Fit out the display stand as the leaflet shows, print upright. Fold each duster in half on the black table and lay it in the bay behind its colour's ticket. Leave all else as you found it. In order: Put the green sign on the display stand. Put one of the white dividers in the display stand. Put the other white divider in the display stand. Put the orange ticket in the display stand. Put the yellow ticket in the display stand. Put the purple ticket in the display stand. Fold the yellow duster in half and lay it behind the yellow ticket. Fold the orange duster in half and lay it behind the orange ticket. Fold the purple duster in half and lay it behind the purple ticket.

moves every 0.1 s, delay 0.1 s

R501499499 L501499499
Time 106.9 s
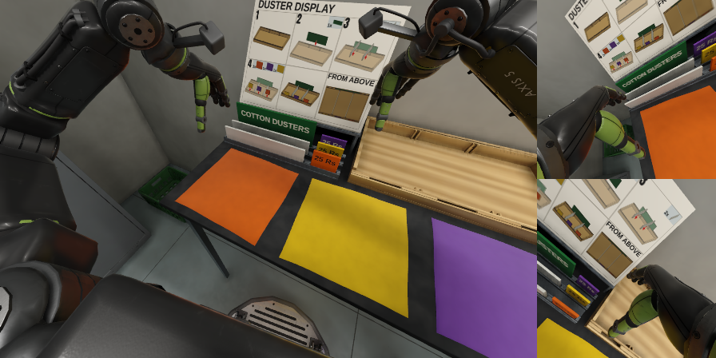C549 R565555351499600499530501596096t515488623i521606624m504606625r487607622l472604602e607540279 L468557353500600500471500404096t515512623i521394624m504394625r487393622l472396602e398546311 E517549

R501497499 L501496499
R500491498e500492500 L500491498e500492500
R500483498e500484500 L500483498e499483500
R500476499e500477500 L501476499e500477500
R501473499e499475500 L501472499e502476501
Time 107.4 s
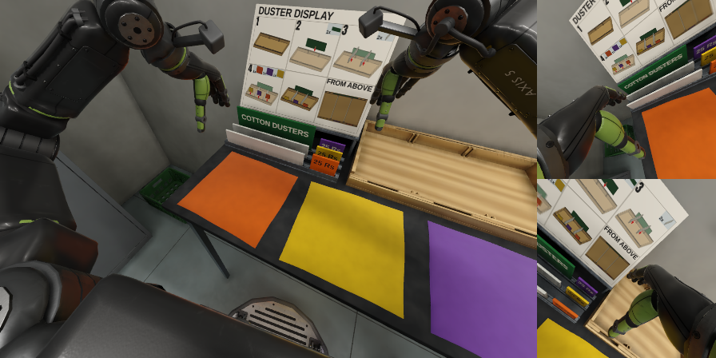C549 R565555351500600499530501596096t515488623i521606624m504606625r487607622l472604602e607541279 L468557353500600499471499404096t515512623i521394624m504394625r487393622l472396602e398547311 E517549

R501475498e499478500 L501475499e502479502
R501478498e499481501 L500478498e501481501
R501479499e500481501 L501479498e500481500
R501478499e500479500 L501477499e500479500
R501479499e500480500 L501479499e500480500
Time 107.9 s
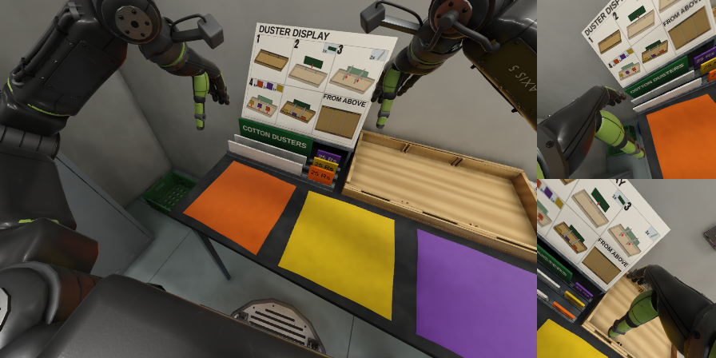C549 R565553351500600499530501596096t515488623i521606624m504606625r487607622l472604602e607540279 L468555353500600499471499404096t515512623i521394624m504394625r487393622l472396602e399546311 E517549

R501480498e500481500 L501480498e500481500
R500484498e501484500 L500485498e499483499
Re501491500 L500492499e498490499
hold
R501500499
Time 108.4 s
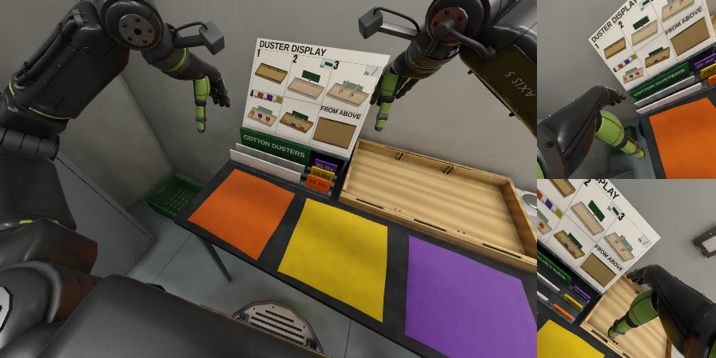C549 R565556351500600499530501595096t515488623i521606624m504606625r487607622l472604602e607540279 L468557353500600499471499404096t515512623i521394624m504394625r487393622l472396602e398546311 E517549

hold
hold
hold
B505505502
B516515506
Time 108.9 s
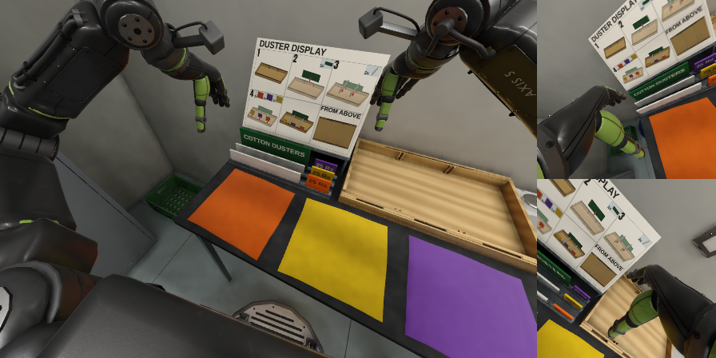C548 R565555351499600499530501596096t515488623i521606624m504606625r487607622l472604602e607540279 L468557353500600499471499404096t515512623i521394624m504394625r487393622l472396602e398546311 E517549

B525524509
B528526510
B524522508
B513512504
hold
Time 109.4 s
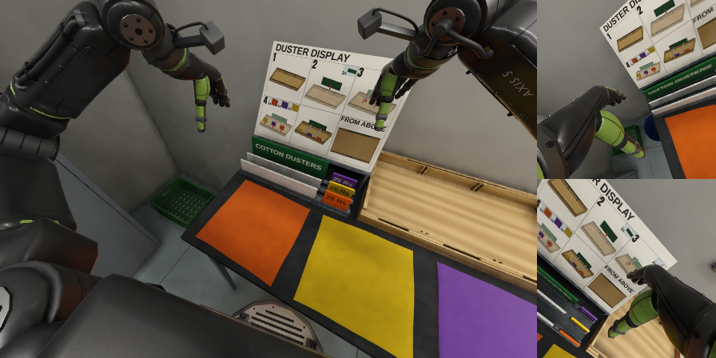C549 R565556351500600498530502596096t515488623i521606624m504606625r487607622l472604602e609539275 L469558353500600498471499404096t515512623i521394624m504394625r487393622l472396602e400545307 E517549

hold
hold
hold
hold
hold
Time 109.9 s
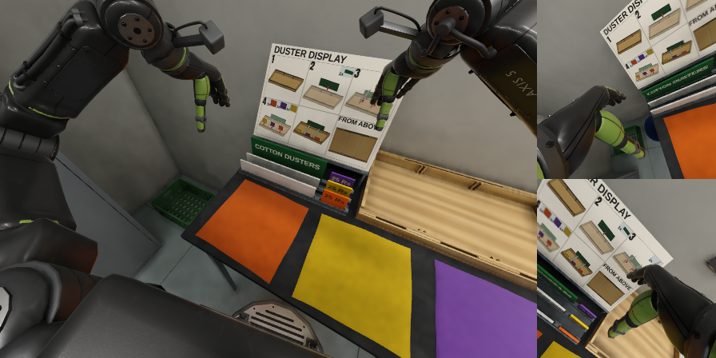C548 R565555352499600500530501596096t515488623i521606624m504606625r487607622l472604602e607540280 L468556353500600500471500404096t515512623i521394624m504394625r487393622l472396602e397546312 E517549

hold
hold
hold
R501499498 E499500
L500500500 E485499
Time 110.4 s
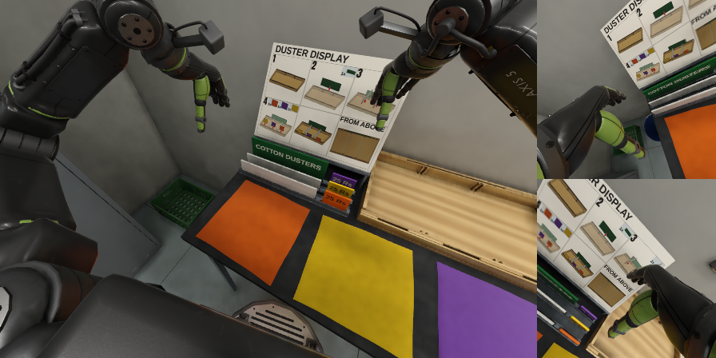C548 R565555351499600499530501595096t515488623i521606624m504606625r487607622l472604602e607540279 L468557353500600500471500404096t515512623i521394624m504394625r487393622l472396602e398546311 E517549

E458497
E429495
E412493
E417493
E443495
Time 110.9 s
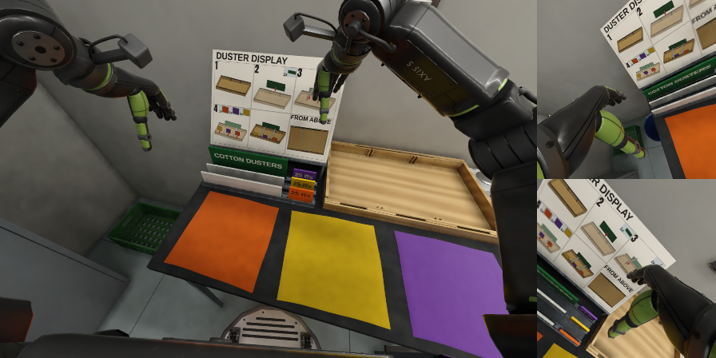C547 R528556364500600499501501600096t515488623i521606624m504606625r487607622l472604602e589540307 L435557338500600499500499400096t515512623i521394624m504394625r487393622l472396602e380546277 E500548

hold
hold
hold
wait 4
R500499499
R499500498499500502500
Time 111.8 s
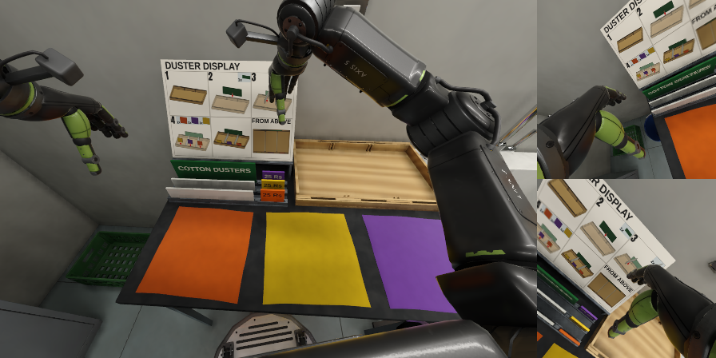C547 R508556366500600499486501599096t515488623i521606624m504606625r487607622l472604602e577540319 L420558326500600499515499401096t515512623i521394624m504394625r487393622l472396602e374546258 E492547

R496502496498501505500
R494503494496501508500e504502499
R491504493495502511500e505503499
R488505491493503514500e505503499
R486505488491503516500e506506499
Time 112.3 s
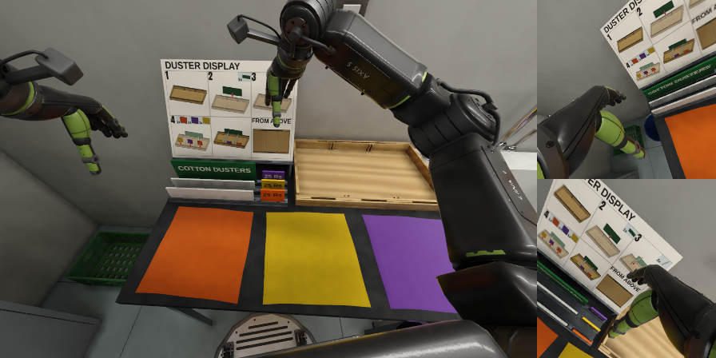C547 R504557364489599494487505599096t515488623i521606624m504606625r487607622l472604602e578541319 L420557326500600499515499401096t515512623i521394624m504394625r487393622l472396602e374546258 E492547

R484504486489504518500e506508499
R482502484486505521500e508507498
R481501481483506523500e511509497
R481498479480508525500e511510497
R481493478476510526500e510510497
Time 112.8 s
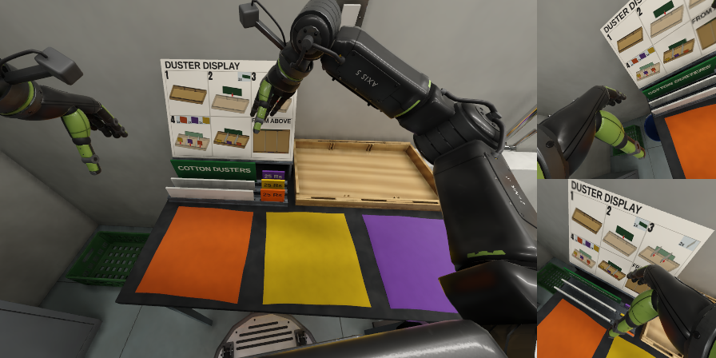C547 R493559356454585474491524597096t515488623i521606624m504606625r487607622l472604602e582545318 L420557326500600499515499401096t515512623i521394624m504394625r487393622l472396602e374546258 E492547

R482490477472511527500e511510496
R484485477469512528500e513511495
R487480479465513528500e514512495
R490475482460514528500e513513494
R495473486456514527500e514512493
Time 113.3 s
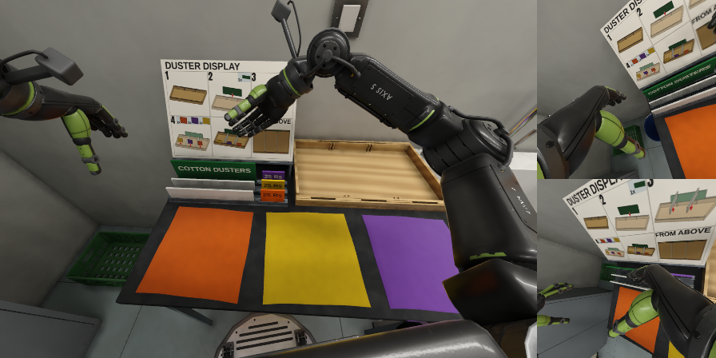C546 R481551344415530457487567573096t515488623i521606624m504606625r487607622l472604602e589551315 L420557326500600499515499401096t515512623i521394624m504394625r487393622l472396602e374546258 E492547

R499469491452514527500e515511492
R503468496447514526500e514511492
R506468502444513525500e511510493
R508469507442511525500e510510493
R508471511440509525500e509506494
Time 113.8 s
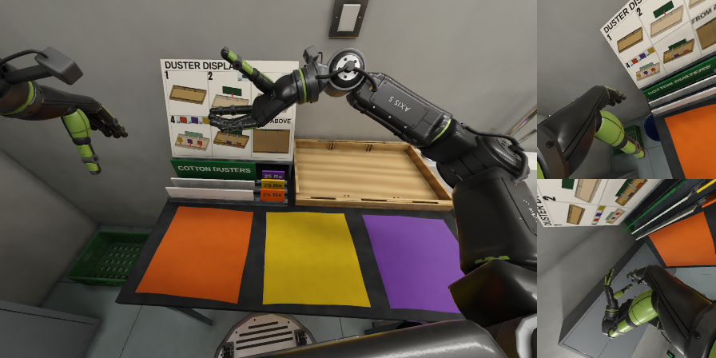C546 R480532342410457491457590500096t515488623i521606624m504606625r487607622l472604602e596556311 L419557326500600499515499401096t515512623i521394624m504394625r487393622l472396602e374546258 E492547

R506474514439507524500e504504497
R503478516437505524500e500502500
R499483515437503523500
R493490513438502522500
R488496509441501520500
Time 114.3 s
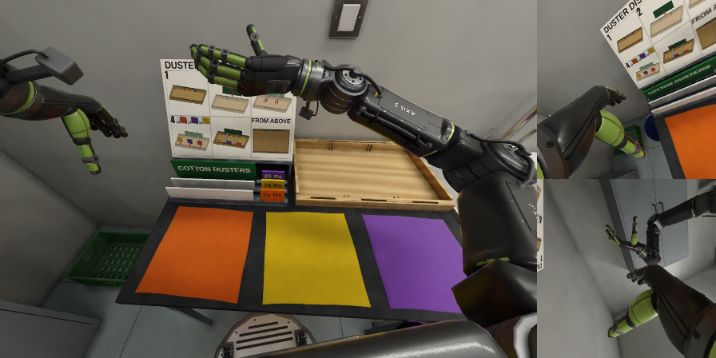C546 R483519353436456563425516436096t515488623i521606624m504606625r487607622l472604602e598556310 L419557326500600499515499401096t515512623i521394624m504394625r487393622l472396602e374546258 E492547

R483503504443501517500
R481509500446502515500e484485510
R480515495448504513500e482484509 Le500499500
R481521491450505511500e483482508
R484527489452507508500e483481507
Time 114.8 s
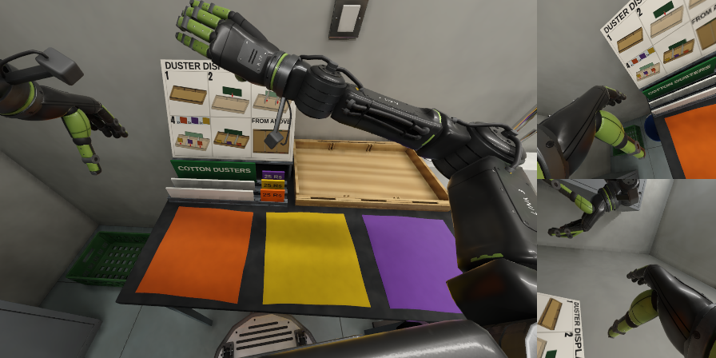C546 R474525356445520581431435469096t515488623i521606624m504606625r487607622l472604602e591550315 L420557326500600499515499401096t515512623i521394624m504394625r487393622l472396602e374546258 E492547

R488530486455510506500e482481506
R493533483458513504500e482481505
R498536481461515501500e482482504
R503535481466517499500e483482503
R507534480470519498500e484481502
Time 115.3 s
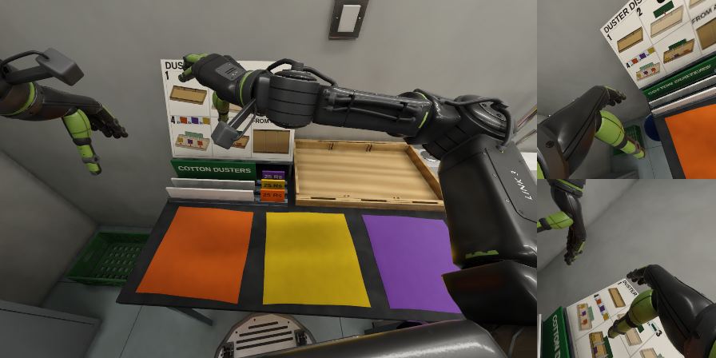C546 R469545348454573551441432543096t515488623i521606624m504606625r487607622l472604602e581540318 L420558326500600499515499401096t515512623i521394624m504394625r487393622l472396602e374546258 E492547

R512531480474520497500e484480500
R516528480477520495500e486483500
R519526481481521494500e486484500
R521522483485521494500e486484499
R522519484488519493500e488486498
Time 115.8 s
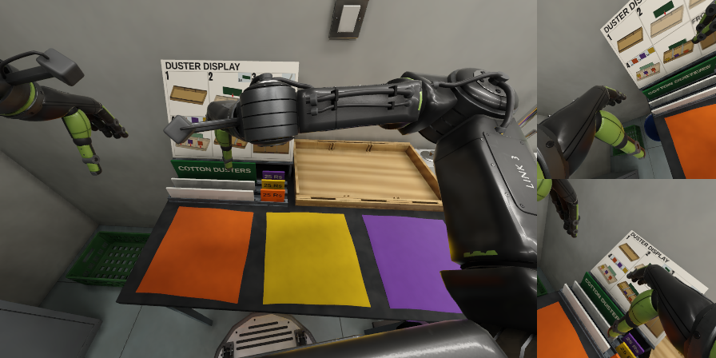C546 R476563336474593525463466587096t515488623i521606624m504606625r487607622l472604602e574531318 L420558326500600499515499401096t515512623i521394624m504394625r487393622l472396602e374546258 E492547

R522514486491518493500e489487498
R521511487494517493500e489489499
R520508489495514494500e491490498
R518506491497512495500
R516503493498510495500
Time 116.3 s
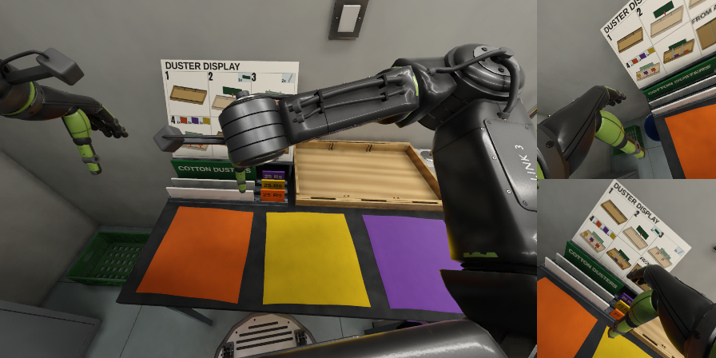C546 R488572329492599515491484598096t515488623i521606624m504606625r487607622l472604602e568524317 L420558326500600499515499401096t515512623i521394624m504394625r487393622l472396602e374546258 E492547

R513502494499508496500
R509501495499506497500
R506501496500504498500
hold
R502499499
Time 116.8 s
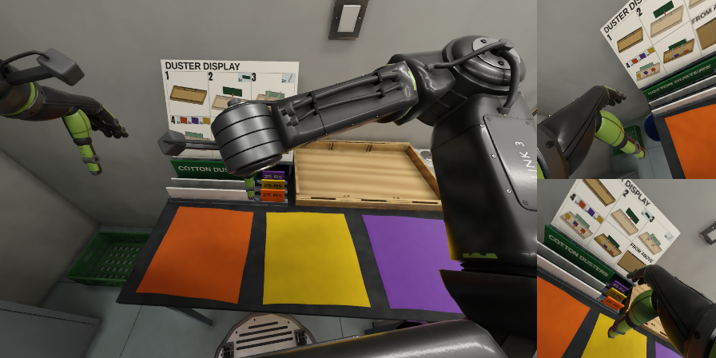C546 R494573326500599514504486599096t515488623i521606624m504606625r487607622l472604602e566523317 L420558326500600499515499401096t515512623i521394624m504394625r487393622l472396602e374546258 E492547

hold
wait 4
R502498498
hold
hold
R500500500t500501500i500499500m500499500r500499500l500499500e497496498 L501500498t500499500i500501500m500501500r500501500l500501500
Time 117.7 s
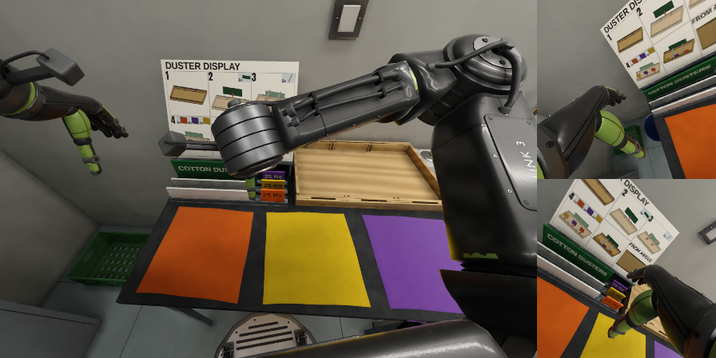C546 R494573326501599514504486599096t515488623i521606624m504606625r487607622l472604602e566522317 L420558326500600499515499401096t515512623i521394624m504394625r487393622l472396602e374546258 E492547

R495502505t500512501i500488501m500488500r500488500l500491505e494492497 L497507494500501500500t500489501i500512501m500512500r500512500l500509505
R489504510501500500500t500512501i500486501e489490497 L492516488500503500500t500488501i500514501r500512500l500508504
R486504513502500500500t500514501i500487500m500488500r500489500e486495499 L487526481500505500500t500486501i500513500m500512500r500512500
R485504514503500500500t500513500i500488500m500488500r500488500l501490503 L484534476500506500500t500487500i500512500m500512500r500512500l501511503
R485505514t500513500i500488500m500488500r500488500l501489502 L482537474501507500500t500488500i500512500m500512500r500512500l500512502
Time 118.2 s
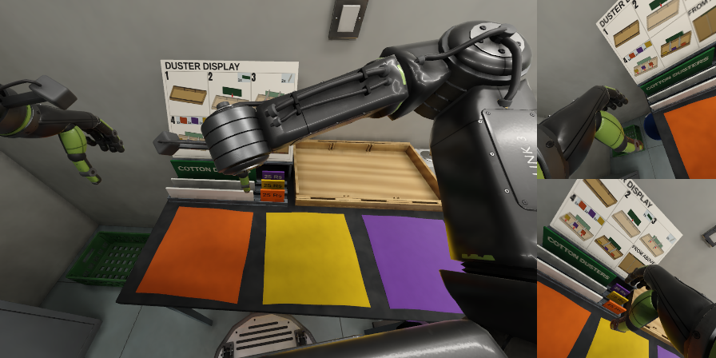C546 R490575330501599515505485599077t515501624i521591625m504594625r488595622l472596607e562519316 L416565322500600499511499401077t515499624i521409625m504406625r488406622l472406607e371549249 E492547

R486506513502500500500t500512500i500488500m500488500r500488500l500487501 L482537475501507500500t500495500i500505500m500511500r500511500l500505501
R487506513503500500500t500511500i500488500m500488500r500488500l500491499 L483537475500507500500t500496500i500504500m500505500r500505500l499501499
R487505514t500510500i500488500m500488500r500488500l500490500 L484534477500506500500t499500500i500501500m500499500r500503500l500502499
R486505515502500500500t500509500i500488500m500488500r500488500l500488500 L488527481500505500500t500491500i500506500m500501500
R485505514502500500500t500509500i500495500m500490500l500489500 L492518487500503500500t500497500i500501500l500502500
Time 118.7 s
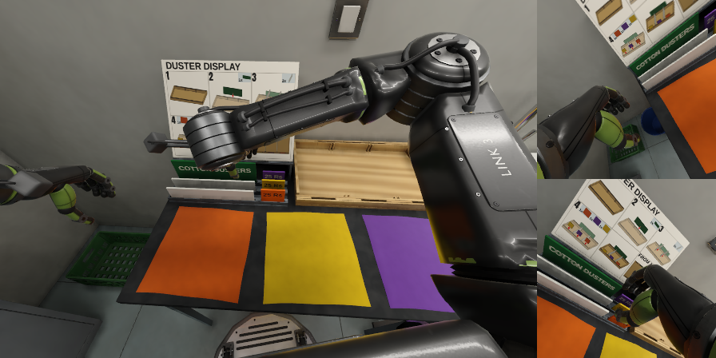C546 R482578338502598519505481598038t515519625i521572625m504574625r488575622l473577609e555522318 L406585309500600500498500400054t515488624i521420625m504419625r488419622l473416609e369549220 E492547

R486505514503500501500t500503500i500496500m500495500r500495500l500496500 L496508493t501492499i500504499m500504499
R486505514503500501500t500504500m500497500r500496500l500497500 Lt500502500i500498500m500501500
R486505514502500500500t500502499
R486505513502500500500t501511498i500494499m500496499
R486505513503500500500t500503499i500498499m500499499 L501499499
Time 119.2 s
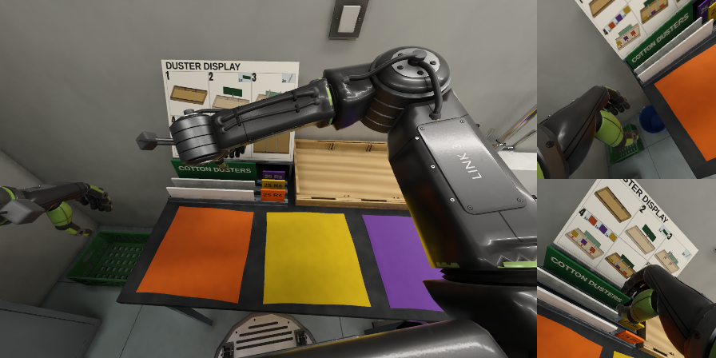C546 R473582347502597523505477597022t515528624i521564625m504565626r488565622l473567609e547526318 L404590305500600500496500400048t515484624i521421625m504421625r488420622l473418609e370548213 E492547

R486505514t500508498i500496499m500497499
R486505514502500500500t499496501i500503500m500501500
R485505514503500501500i500503501m500501501e485515501
R486505513503500501500m500502501e486521502
R487505513502500500500e487524502
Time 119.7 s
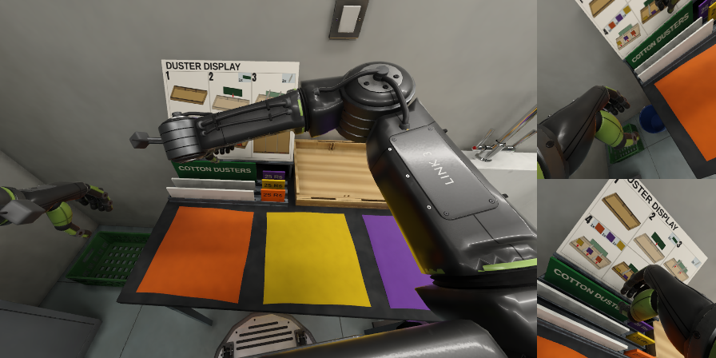C546 R465585355502596527505473596016t515531624i521563625m504563625r488564622l473566609e539531318 L404591305500600500496500400050t515486625i521421625m504421625r488420622l473418609e370548213 E492547

R487506513502500500500e486524501
R488507512502500500500e487523500
R490510509502500501500e488521499
R494513506502500501500e492523500
R497515503e495524500 Le499500498
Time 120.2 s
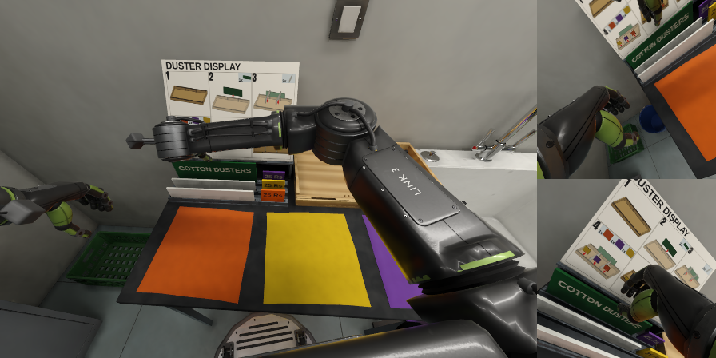C546 R458589362502596529505471595019t515530624i521564625m504564625r488564622l473566609e533543319 L404590305500600500496500400050t515486625i521421625m504421625r488420622l473418609e370548213 E492547

R499515502e496521500
R500511500e498517499
Re498504500
hold
hold
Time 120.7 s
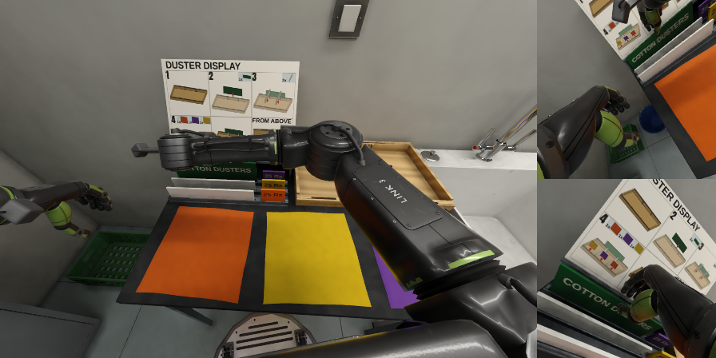C546 R456595363502595530505470595019t515530624i521564625m504564625r488564622l473566609e531552319 L404590305500600500496500400050t515486625i521421625m504421625r488420622l473418609e370548213 E492547

hold
hold
L502499499
R502499499 L502498499
L502498499
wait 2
R502509499
